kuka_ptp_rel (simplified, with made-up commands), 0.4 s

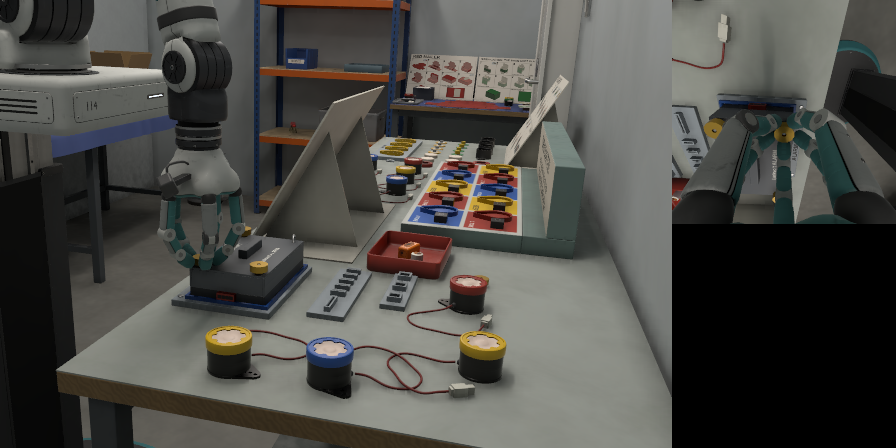R joints 21 25 140 0 15 -150, 369 -116 871, 0 0 -100, -63 77 0, 22, tips 0 -19 147, 19 -6 146, 11 16 147, -11 16 147, -19 -6 147. Torso joints 734. Base. Camera 758 -904 1168, -24 93 -28, 97 26 4

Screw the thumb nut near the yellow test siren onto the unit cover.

PTP_REL {A1 0.10, A2 0.02, A3 0.10, A4 0.15, A5 -0.24, A6 32.38}
GRIP(5.0)
SET_thumb({thumb_x 0.0, thumb_y 6.6, thumb_z -4.9})
SET_index({index_x -9.3, index_y 3.5, index_z -6.2})
SET_middle({middle_x -6.9, middle_y -9.1, middle_z -7.3})
SET_ring({ring_x 6.3, ring_y -8.5, ring_z -7.0})
SET_little({little_x 10.7, little_y 3.3, little_z -6.7})
